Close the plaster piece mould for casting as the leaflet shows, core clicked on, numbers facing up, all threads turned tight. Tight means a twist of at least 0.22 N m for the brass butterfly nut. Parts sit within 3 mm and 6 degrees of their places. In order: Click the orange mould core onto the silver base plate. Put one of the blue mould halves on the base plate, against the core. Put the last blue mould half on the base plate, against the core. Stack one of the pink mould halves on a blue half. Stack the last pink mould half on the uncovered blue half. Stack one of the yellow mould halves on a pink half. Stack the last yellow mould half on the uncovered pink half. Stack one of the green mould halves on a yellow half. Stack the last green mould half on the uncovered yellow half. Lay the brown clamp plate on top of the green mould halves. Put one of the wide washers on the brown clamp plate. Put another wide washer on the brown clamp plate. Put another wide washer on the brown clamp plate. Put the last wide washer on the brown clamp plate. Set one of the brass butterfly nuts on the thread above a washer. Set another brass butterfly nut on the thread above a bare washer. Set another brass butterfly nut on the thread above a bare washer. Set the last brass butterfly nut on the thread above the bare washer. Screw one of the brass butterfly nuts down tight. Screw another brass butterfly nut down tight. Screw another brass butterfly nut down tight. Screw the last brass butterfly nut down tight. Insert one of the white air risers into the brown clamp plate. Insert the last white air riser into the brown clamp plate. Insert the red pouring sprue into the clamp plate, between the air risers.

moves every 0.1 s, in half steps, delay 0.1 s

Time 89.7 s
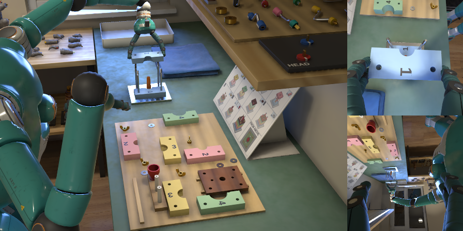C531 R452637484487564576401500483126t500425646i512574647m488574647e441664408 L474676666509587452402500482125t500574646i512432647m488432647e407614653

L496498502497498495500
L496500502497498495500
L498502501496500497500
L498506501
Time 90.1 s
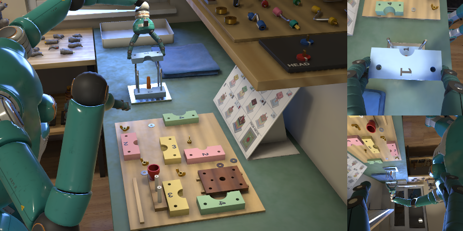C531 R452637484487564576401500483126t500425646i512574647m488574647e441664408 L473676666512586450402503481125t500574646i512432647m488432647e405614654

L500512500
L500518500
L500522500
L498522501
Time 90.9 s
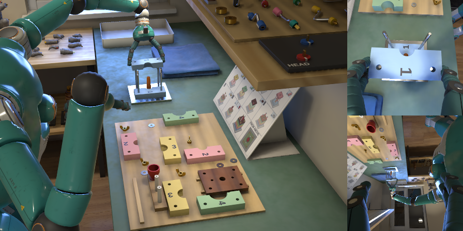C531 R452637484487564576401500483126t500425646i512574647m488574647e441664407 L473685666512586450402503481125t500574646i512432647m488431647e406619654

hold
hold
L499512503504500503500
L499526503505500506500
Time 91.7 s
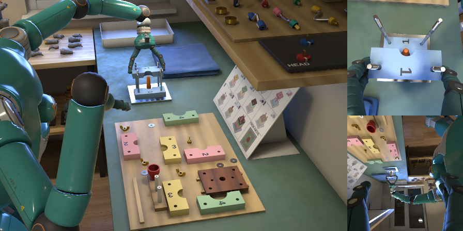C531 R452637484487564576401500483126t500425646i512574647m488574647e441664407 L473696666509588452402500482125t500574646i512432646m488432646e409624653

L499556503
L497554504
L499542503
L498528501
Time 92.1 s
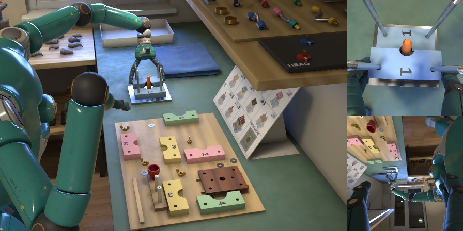C531 R452637484487564576401500483126t500425646i512574647m488574647e441664407 L473708666509588452402500482125t500574646i512432646m488432646e411631653

L498512501
hold
hold
L498502501
L498506501t500475506i500520504m500524504
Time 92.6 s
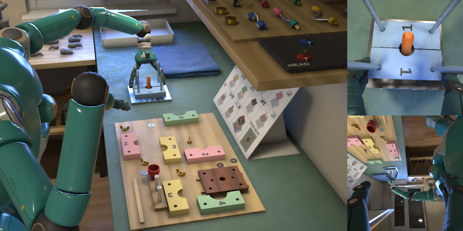C531 R452637484487564576401500483126t500425646i512574647m488574647e441664408 L473710666509588453402500482125t500574646i512432646m488432646e411632653

Lt500492503i500507502m500508502
Lt500501500i500499500m500499500
Lt500502500i500498500m500498500
Lt500503499i500497500m500497500
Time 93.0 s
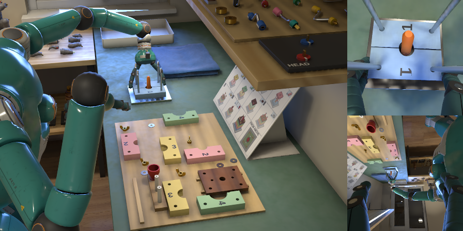C531 R452637484487564576401500483126t500425646i512574647m488574647e441664408 L473711666509588452402500482126t500576645i512429646m488429646e412633653

Lt500503499i500497501m500497501
Lt500506496i500492498m500492498
Lt500504497m500492497
Lt500501499i500496498
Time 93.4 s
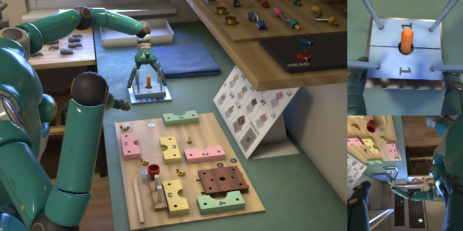C531 R452637484487564576401500483126t500425646i512574647m488574647e441664408 L473711666509588453402500482126t500581642i512422645m488421644e411633653

Li500499499m500499499
Lm500501500
hold
L500498500
L500488500
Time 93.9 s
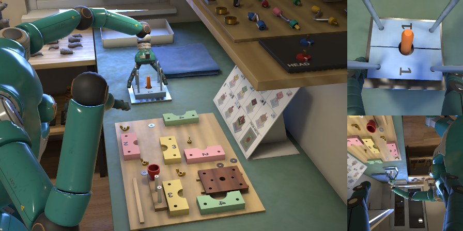C531 R452637484487564576401500483126t500425646i512574647m488574647e441664408 L473711666509588453402500482126t500581642i512421644m488421644e411633653

L500474500
L500452500
L500430500
L500412500
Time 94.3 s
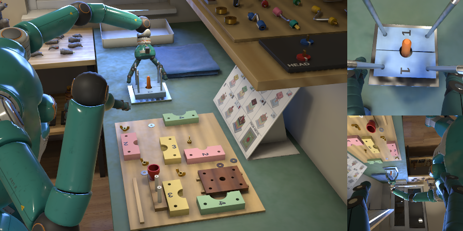C531 R452637484487564576401500483126t500425646i512574647m488574647e441664408 L473700666509588453402500482126t500581642i512421644m488421644e409626654

L500402500
L500400496500504500500
L500408491500510500500e502454490
L500428478498526501500
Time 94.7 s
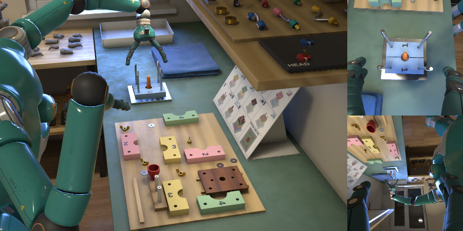C531 R452637484487564576401500483126t500425646i512574647m488574647e441664408 L473679666508588453401500485126t500581642i512421644m488421644e407615653

L499450462498544501500
L498478447500562500500
L497496435500576500500
L495504427500584500500
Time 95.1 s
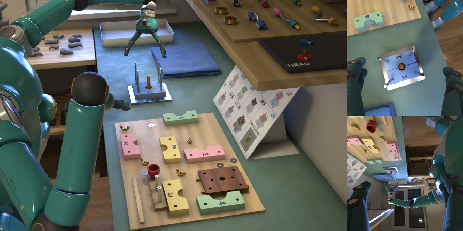C531 R452637484487564576401500483126t500425646i512574647m488574647e441664408 L472673655486588454404500529126t500581642i512421644m488421644e413612648

L494508425500586500500
L493510423500588500500
L495510422500588500500
L493510423500588500500
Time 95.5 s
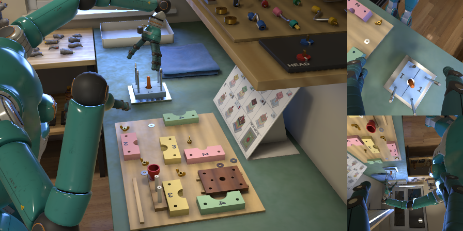C531 R452637484487564576401500483126t500425646i512574647m488574647e441664408 L470675638461588473444500583126t500581642i512421644m488421644e420609641

L492508421499586498500e522474467
L492508421499588498500e519466462
L490510422500586500500e518474464
L489510420499586498500e516474465
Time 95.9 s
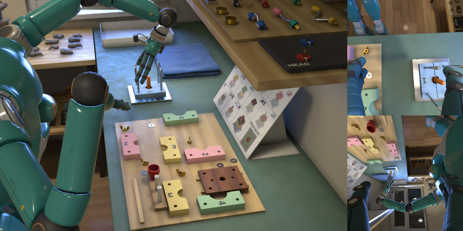C531 R452636484487564576401500483126t500425646i512574647m488574647e441664408 L468676622453588504507500600126t500581642i512421644m488421643e425603633

L489510423499588498500e514478469
L489506423499588498500e514478466
L489510423497586499500
L489510423497586499500
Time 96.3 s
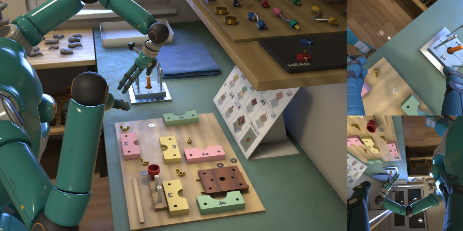C531 R452637484487564576401500483126t500425646i512574647m488574647e441664408 L466679605467589531568500573126t500581642i512421644m488421644e428598626

L487510424498586501500
L487508424497586499500
L485508425497586499500e508482467
L486510427497586499500e508484467
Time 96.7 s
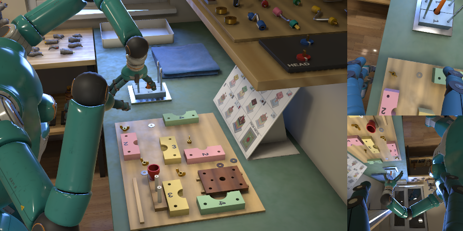C531 R452637484487564576401500483126t500425646i512574647m488574647e441664408 L463681589493589545599500515126t500581642i512421644m488421644e430595619

L486510427497588499500e505484470
L487510428498586501500
L487510428498586501500
L488508430497586499500
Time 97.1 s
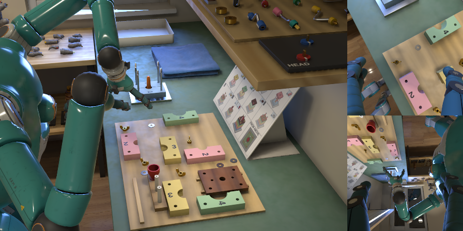C531 R452637484487564576401500483126t500425646i512574647m488574647e441664408 L461683572522589539586500450126t500581642i512421644m488421644e432593612

L488510430497586499500e504498489
L488514435498582501500e504502491
L490522440498576501500e508510494
L492538453498560501500
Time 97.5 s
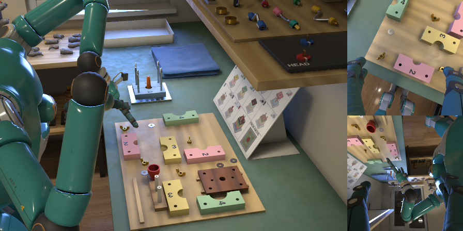C531 R452637484487564576401500483126t500425646i512574647m488574647e441664408 L459687557541590518540500408126t500581642i512421644m488421643e433593610

L495552467498542501500
L496560484498524501500
L499558494500510500500
L499542498
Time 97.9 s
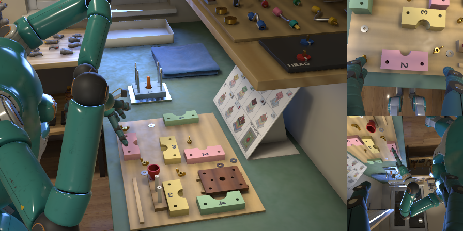C531 R452637484487564576401500483126t500425646i512574647m488574647e441664408 L458699552543590509519500402126t500581642i512421644m488421643e439603608

L500524500e509514491
L500510500
hold
hold
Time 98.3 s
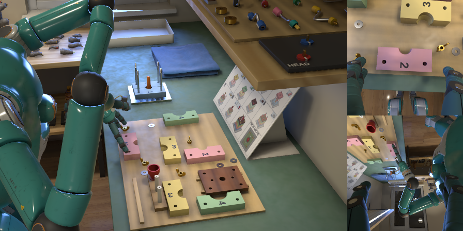C531 R452637484487564576401500483126t500425646i512574647m488574647e441664408 L458702552543590509519500402126t500581642i512421644m488421643e440604607

L504512503
L505526506
L506538508
L508540507497502499500
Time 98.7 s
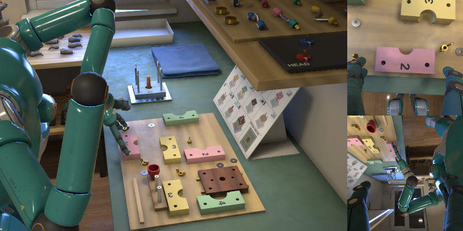C531 R452637484487564576401500483126t500425646i512574647m488574647e441664408 L459707553543590509519500402126t500581642i512421644m488421643e441609607

L504532503
L500518500500500500500t500495503i500505503m500504503
L500508500t500488503i500513503m500512503
Lt500488502m500513502
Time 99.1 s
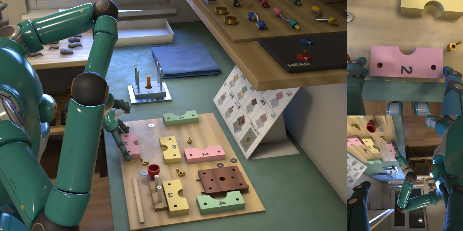C531 R452637484487564576401500483126t500425646i512574647m488574647e441664408 L460712553543590508519500402126t500576644i512426646m488424646e442613608

Lt500495502i500501501m500502501
Lt500490504i500507503m500505503
Lt500476507i500519506m500517506
L500498500t500467506i500528506m500527506
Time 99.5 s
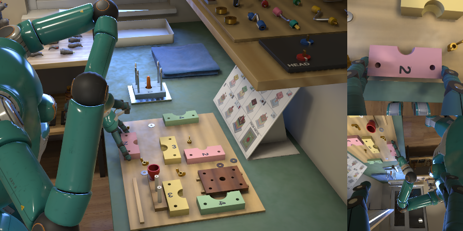C531 R452637484487564576401500483126t500425646i512574647m488574647e441664408 L460712553543590508519499402126t500572646i512429647m488429647e442613608

L501490502
L501478502500498500500t500463505i500531504m500529504e494478501
L502462508500488500500e488462499
L503450519500476500500t500463505e484462508
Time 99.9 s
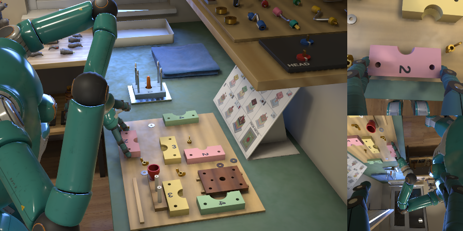C531 R452637484487564576401500483126t500425646i512574647m488574647e441664408 L460707555543590509523499403124t500571646i512430647m488431647e441609608

L505448533500456500500e484466512
L508456547500438500500e487476513
Re500500500 L511462559502424499500e487480513
L511472568503416501500e488486517
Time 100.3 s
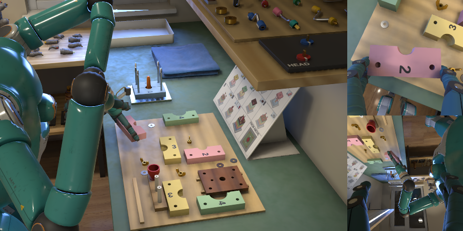C531 R452637484487564576401500483126t500425646i512574647m488574647e441664408 L461697565535590527562499422125t500572646i512430647m488430647e437602611

L512476570501414502500e488494521
L514472569502414499500e487494527
L513476572502412499500e487498524
L513476572502412499500e486500529
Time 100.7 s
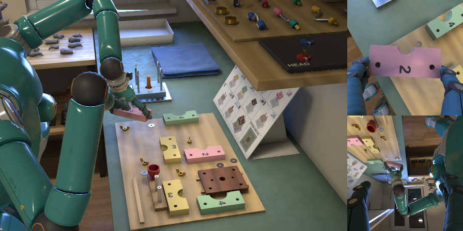C531 R452637484487564576401500483126t500425646i512574647m488574647e441664408 L463692581510590542597499477125t500572646i512430647m488430647e435602617

L514472573501414502500e484500530
L512474574501414502500
L512476574502414499500
L512476574502414499500
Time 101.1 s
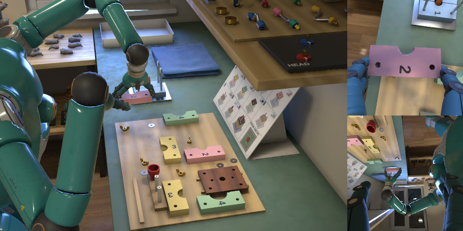C531 R452637484487564576401500483126t500425646i512574647m488574647e441664408 L466686597482590539590500543125t500572646i512430647m488430647e430602625

L512476574503414501500
L513476576501414502500
L511474577500414500500
L510474578502414499500e480504528
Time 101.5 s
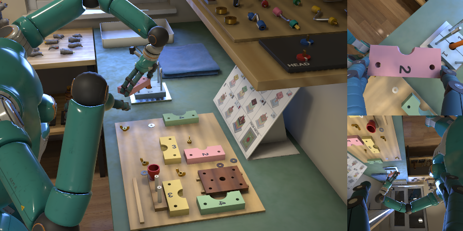C531 R452637484487564576401500483126t500425646i512574647m488574647e441664407 L468681614461590519544500590125t500572646i512430647m488430647e426605633

L510476578503412501500
L511474575502414499500
L510474578502414499500
L507474577501414502500
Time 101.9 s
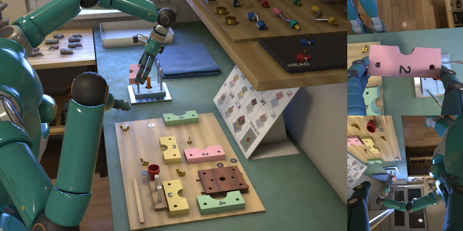C531 R452637484487564576401500483126t500425646i512574647m488574647e441664407 L470675630458590490478500597125t500572646i512430647m488430647e421607639

L507476577501414502500
L507476577502414499500
L506476575502414499500
L506474575500414500500
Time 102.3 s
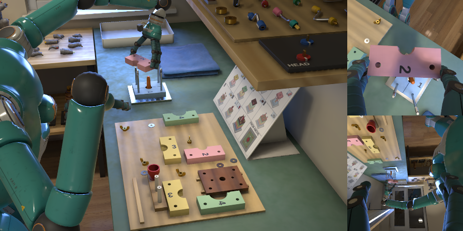C531 R452637484487564576401500483126t500425646i512574647m488574647e441664407 L472670647473590466422500562125t500572646i512430647m488430647e416610645

L505474573500414500500
L504480572501416502500
L503494561501426502500t500464505i500531505m500530505
L503512550502440499500e470498520
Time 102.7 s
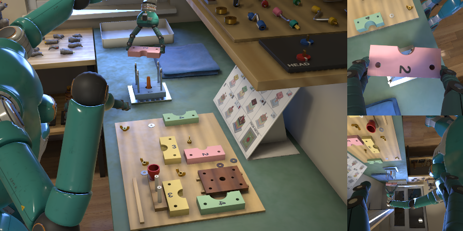C531 R452637484487564576401500483126t500425646i512574647m488574647e441664407 L473666662497590456400499504125t500572646i512430647m488430647e410612650

L502528535502458499500
L502538521500474500500
L500540509
L499526503
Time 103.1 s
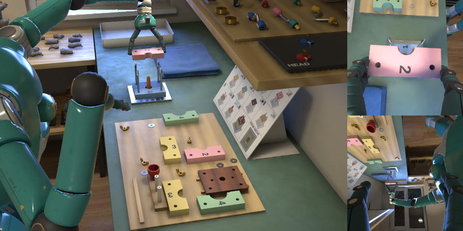C531 R452637484487564576401500483126t500425646i512574647m488574647e441664408 L474674667507590457402499482125t500572646i512430647m488430647e407614653

L500512500
hold
hold
L497498499498498496500
